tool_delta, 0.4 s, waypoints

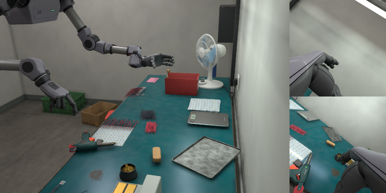R -368 445 1037, 0 100 0, 96 0 -27, 96, tips 15 -12 123, 26 105 124, 5 106 125, -11 40 67, -27 38 60. L 90 359 1488, 40 13 -91, -88 32 -34, 96, tips 15 12 123, 26 -105 124, 5 -106 125, -16 -106 122, -40 -102 103. Base. Camera 683, -1 35 94, 100 4 0

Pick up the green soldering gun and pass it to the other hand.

R501499502500500500500t500500500r500500500l500500501 L502503498498504499500t500500500i500500500m500500500
